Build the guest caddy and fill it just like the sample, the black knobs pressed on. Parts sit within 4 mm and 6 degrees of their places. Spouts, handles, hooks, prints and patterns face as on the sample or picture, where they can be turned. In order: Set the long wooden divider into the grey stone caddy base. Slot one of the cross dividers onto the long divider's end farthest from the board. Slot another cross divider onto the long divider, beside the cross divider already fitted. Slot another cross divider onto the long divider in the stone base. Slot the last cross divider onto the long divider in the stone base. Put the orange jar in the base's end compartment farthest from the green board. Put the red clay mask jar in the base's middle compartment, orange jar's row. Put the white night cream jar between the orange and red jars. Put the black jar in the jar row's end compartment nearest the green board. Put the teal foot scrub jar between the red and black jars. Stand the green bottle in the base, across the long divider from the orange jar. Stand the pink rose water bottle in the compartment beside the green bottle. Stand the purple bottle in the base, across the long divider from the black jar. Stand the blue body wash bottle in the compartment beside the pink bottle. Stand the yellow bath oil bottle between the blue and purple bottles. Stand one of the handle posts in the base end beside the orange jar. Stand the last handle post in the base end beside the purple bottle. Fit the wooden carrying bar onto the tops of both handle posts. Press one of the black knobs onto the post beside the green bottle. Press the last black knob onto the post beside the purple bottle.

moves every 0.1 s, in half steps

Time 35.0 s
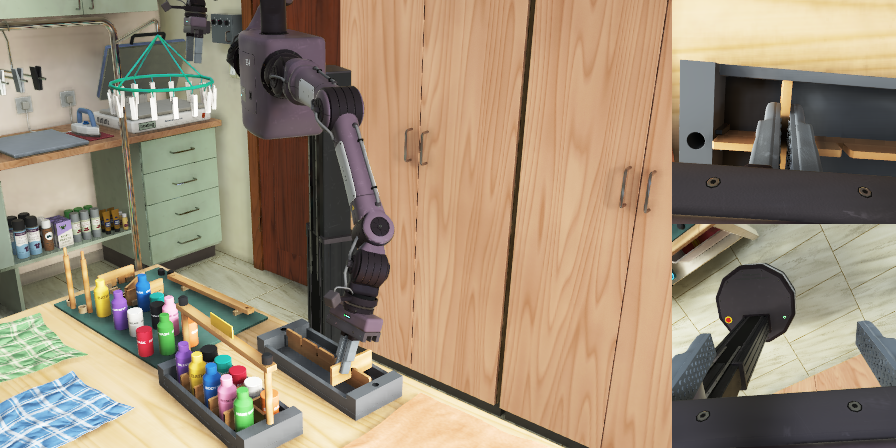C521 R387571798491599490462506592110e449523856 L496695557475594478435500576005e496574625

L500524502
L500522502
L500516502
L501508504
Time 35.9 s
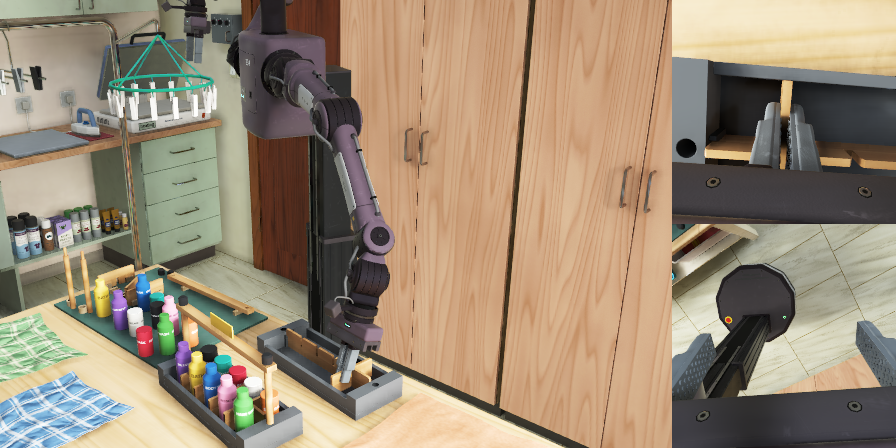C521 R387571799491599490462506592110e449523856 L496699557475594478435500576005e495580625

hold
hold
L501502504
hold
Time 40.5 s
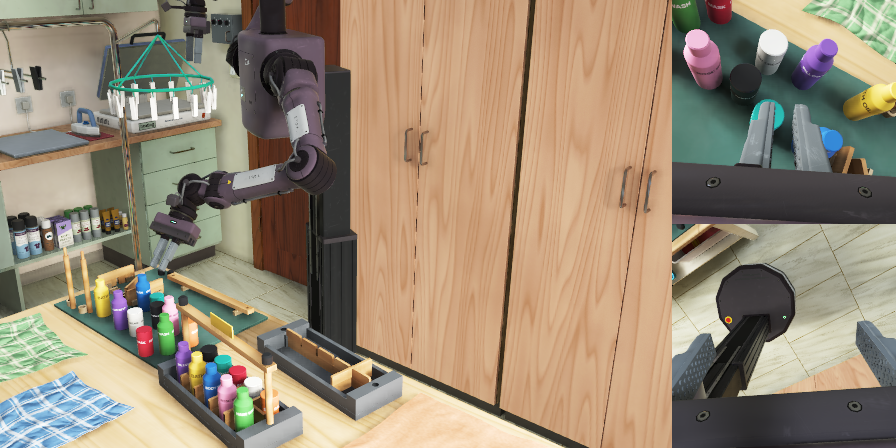C521 R387571799491599490462506592110e449523856 L383675646465576445408484536014e480614636

L427498568515486484500
L424502569512486483500
L427520566510486481500
L436540560508486482500
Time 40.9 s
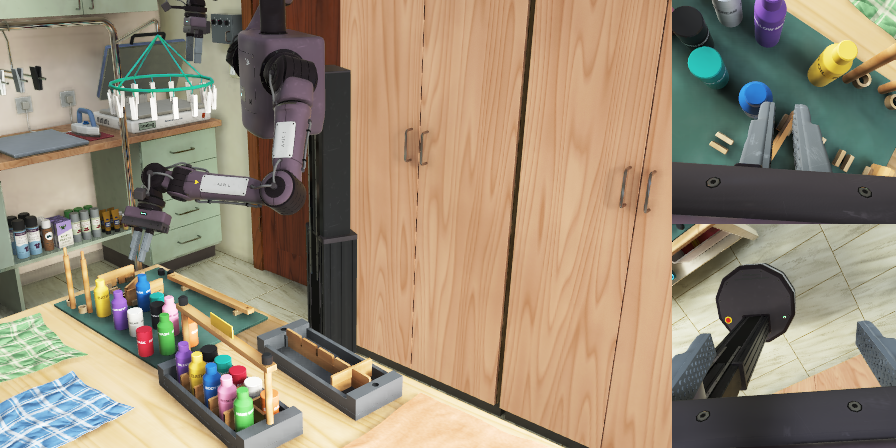C521 R387571799491599490462506592110e449523856 L367677660482584450403494525014e460630654

L457552545506490488500
L477558526503494493500
L492550510
L500534502
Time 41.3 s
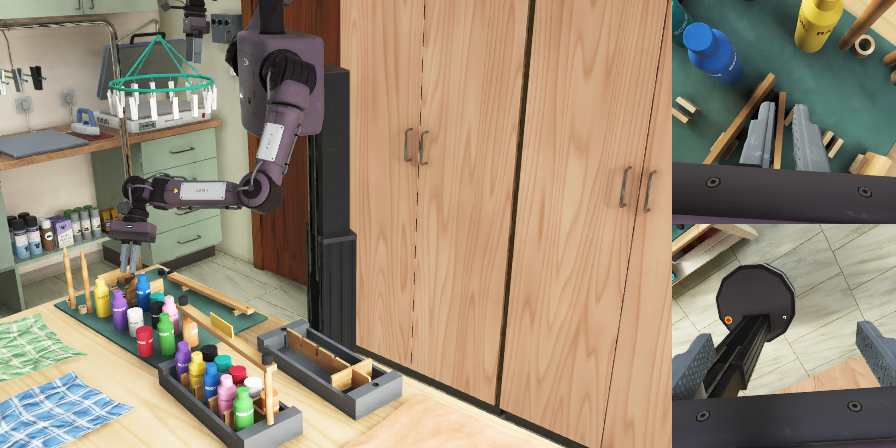C521 R387571799491599490462506592110e449523856 L360689667491586451402501519014e449633663

L504518499
L502506500
L500500500
hold
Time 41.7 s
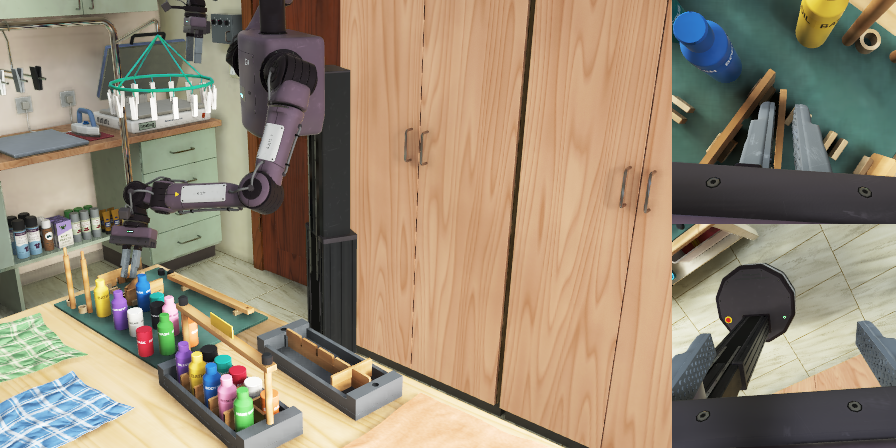C521 R387571799491599490462506592110e449523856 L360692667490587451402500519014e449633663

hold
hold
L503498497
L505500497
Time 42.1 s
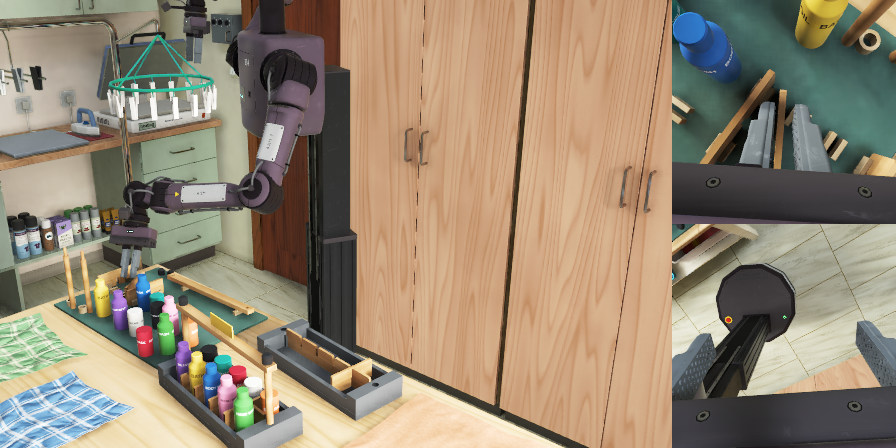C521 R387571799491599490462506592110e449523856 L360692667490587451402500519014e449633663

L505500497
hold
hold
L502510500
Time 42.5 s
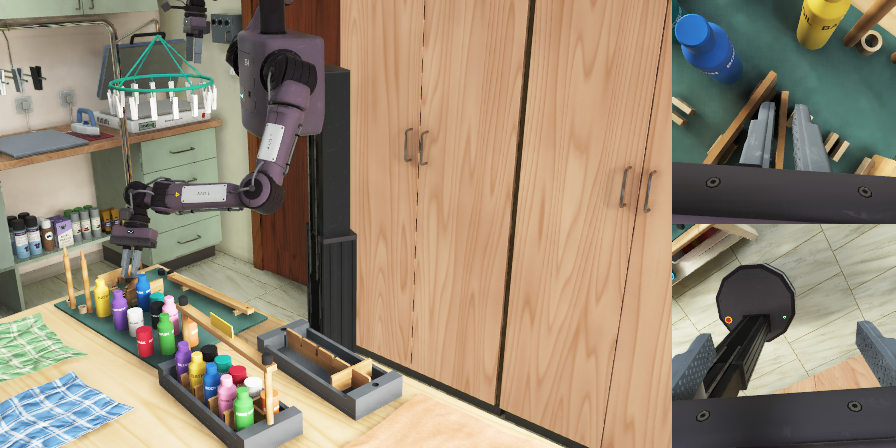C521 R387571799491599490462506592110e449523856 L360692667490587451402500519014e450633663

L502522500
L502530500
L502534500
L502530501
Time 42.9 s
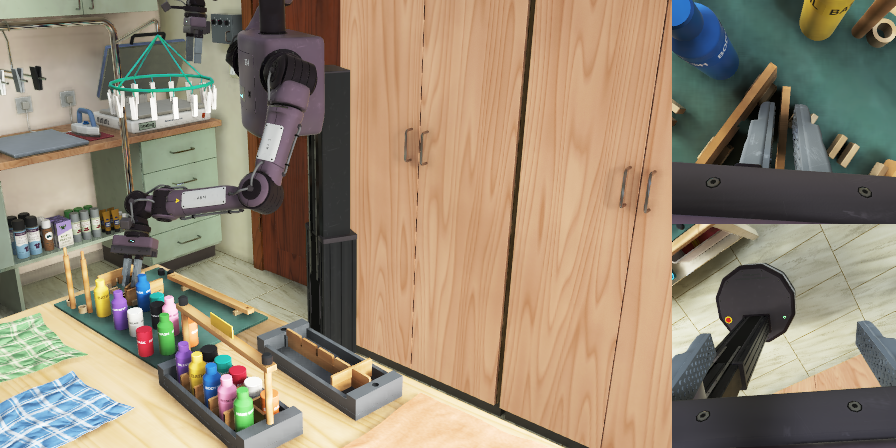C521 R387571799491599490462506592110e449523856 L360699667490587451402500519014e449634664

L502520500
L502508500
L502500500502500500500
hold
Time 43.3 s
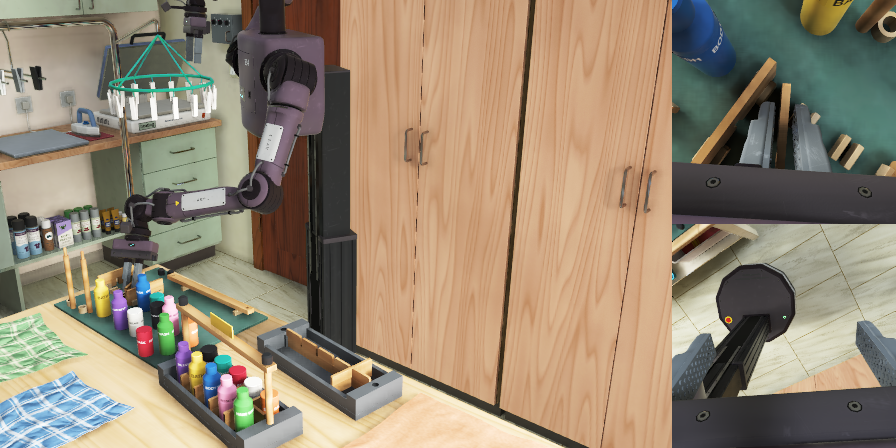C521 R387571799491599490462506592110e449523856 L360701667491587451402500519014e449634665

L504500499500500500486
hold
hold
L502498500
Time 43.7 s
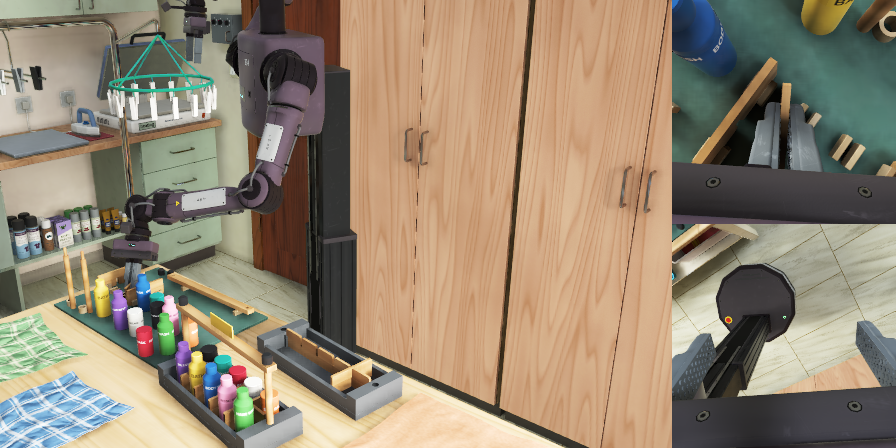C521 R387571799491599490462506592110e449523856 L360701667491587451402500519005e449634665

hold
hold
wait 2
L502486500
L502470500
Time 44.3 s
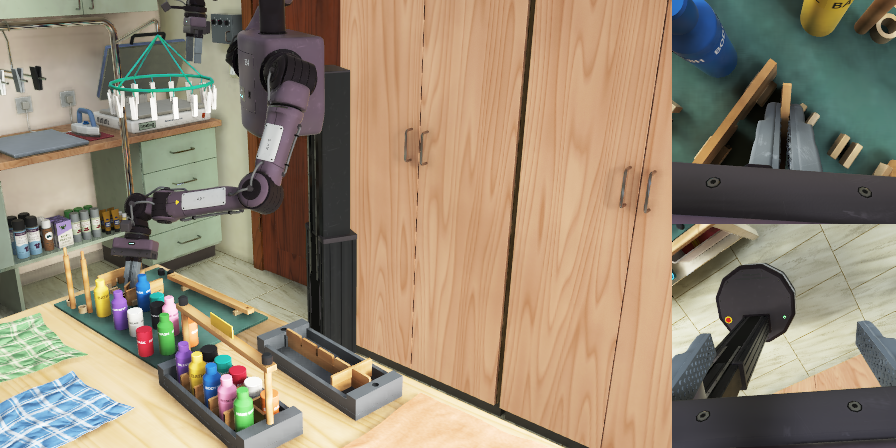C521 R387571799491599490462506592110e449523856 L360699667491587451402500519005e449634665

L503450497
L507434494500502500500
L514416489499502502500
L525408482499504504500
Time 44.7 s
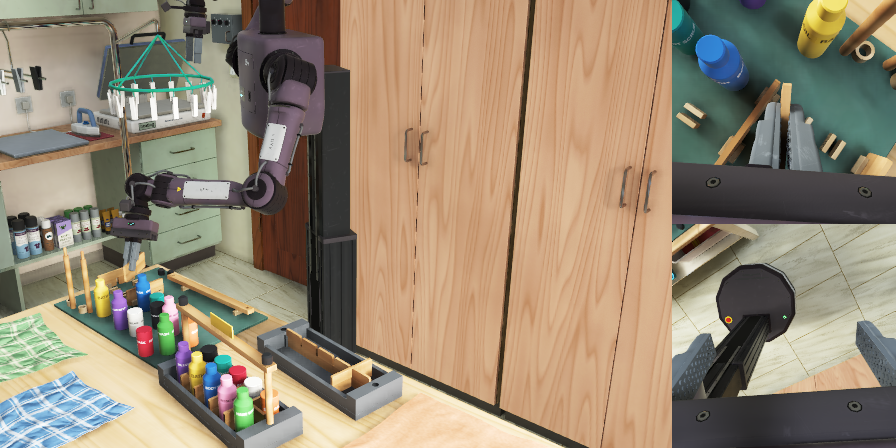C521 R387571799491599490462506592110e449523856 L362683666488586451402499521005e452633661

L541414466497508507500
L559432452496510507500
L572458440494512510500
L579482434492512510500
